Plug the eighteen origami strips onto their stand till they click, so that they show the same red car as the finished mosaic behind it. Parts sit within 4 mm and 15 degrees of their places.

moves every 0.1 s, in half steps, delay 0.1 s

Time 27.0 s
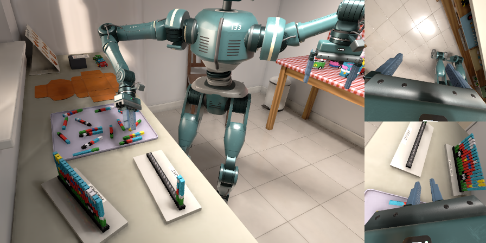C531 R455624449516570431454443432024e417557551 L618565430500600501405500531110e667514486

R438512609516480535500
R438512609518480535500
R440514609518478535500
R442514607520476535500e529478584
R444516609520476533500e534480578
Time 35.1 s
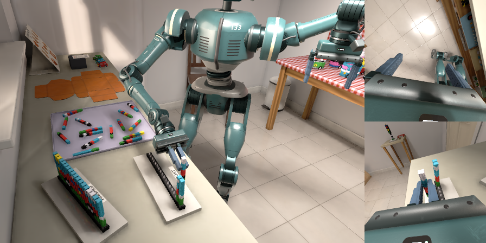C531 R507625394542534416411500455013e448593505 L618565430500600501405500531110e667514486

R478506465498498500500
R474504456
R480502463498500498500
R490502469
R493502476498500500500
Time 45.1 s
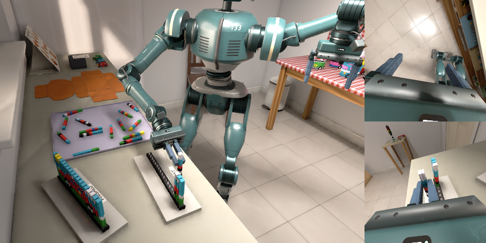C531 R505623397542534416411501455013e445593508 L618565430500600501405500531110e667514486

hold
hold
hold
R489504483498500500500
R480508465
R478508459498498500500
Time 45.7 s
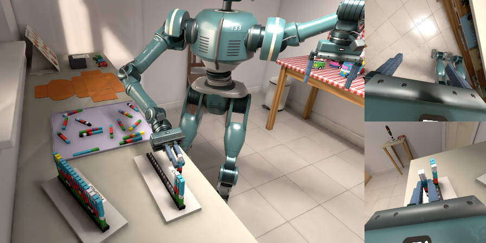C531 R503624394542533416411500455013e446591505 L618565430500600501405500531110e667514486

R482506461498498502500
R488504469
R495502476498500500500
R497502482
R501504488
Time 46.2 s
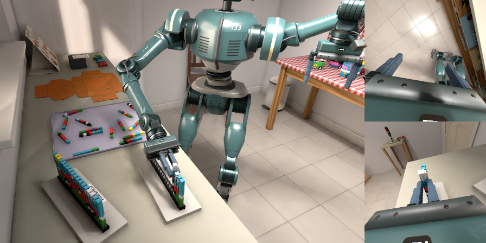C531 R500626386543532416411499454013e448584497 L618565430500600501405500531110e667514486

R502504494
R500508500
R500512500
R500518500
R500520500
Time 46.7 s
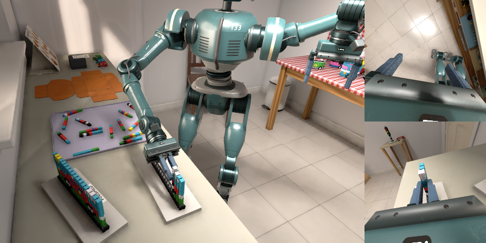C531 R501628385543532416411499454014e449584496 L618565430500600501405500531110e667514486

R500518500
R500512500
hold
hold
R498506500500500502511
R498504500
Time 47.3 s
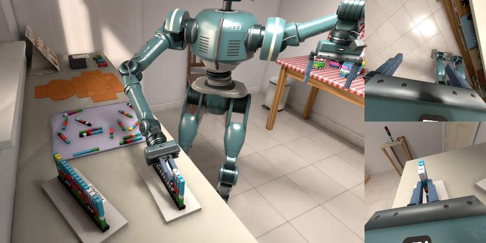C531 R501630386543531416411499454013e450585496 L618565430500600500405500531110e667514486

R498502500500500500500
R498500504
R489492521
R475484545502500500500
R456476574508502494500
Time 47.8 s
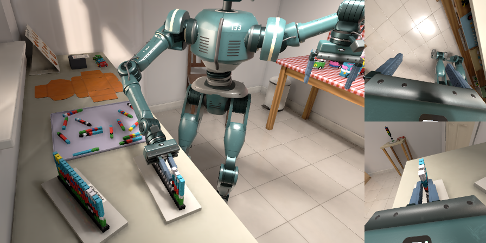C531 R498628390543531416411499454024e446586501 L618565430500600501405500531110e667514486

R445478589515506485500
R441484593528512473500
R441488591538514464500
R439490587542518460500
R439494585542520460500e446432561
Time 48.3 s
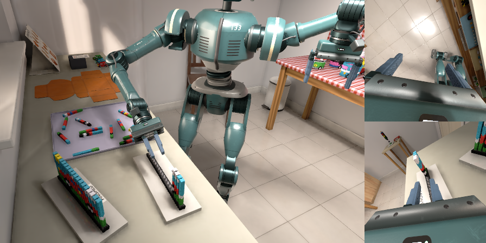C531 R484624411543541420410527465024e431582518 L618565430500600501405500531110e667514486

R437498587542522462500e454434564
R431498586544524464500
R429500584544526466500
R427500584542526466500
R425502584540528468500
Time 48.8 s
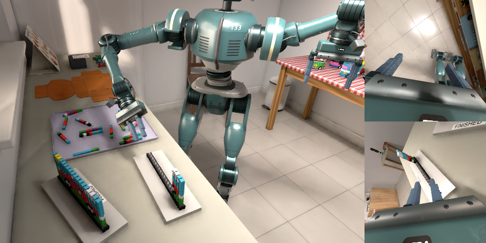C531 R465624435542558430423563506024e419565540 L618565430500600501405500531110e667514486

R421502582540528470500
R419504582540530472500
R419506580538532472500
R417508580538532474500
R416510577537534476500
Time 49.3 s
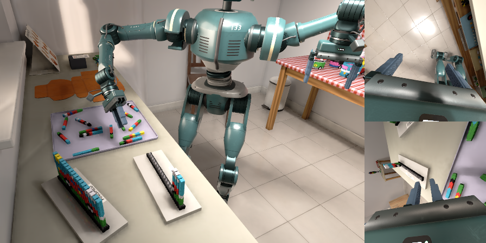C531 R446625454541569440445571545024e417559555 L618565430500600501405500531110e667514486

R416510575537534478500
R414512573539536478500
R412514571539538480500
R414516569537540482500
R414516569539542482500
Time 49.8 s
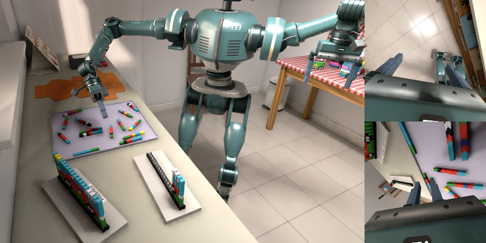C531 R423628474537580453479557580024e418553566 L618565430500600501405500531110e667514486

R414516565539542484500
R419518560539544486500
R421520558539546486500
R421524554539550488500
R425526548539550490500
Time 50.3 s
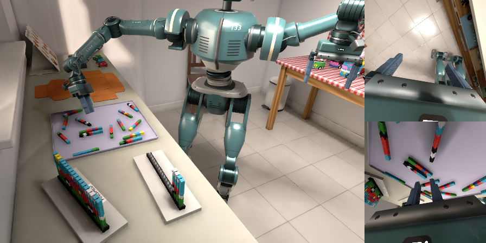C531 R399633492533590470527522594024e418553566 L618565430500600501405500531110e667514486

R431530544536546494500
R438534539530540496500
R454538527518526499500
R473536515508510500500e497512474
R488524505
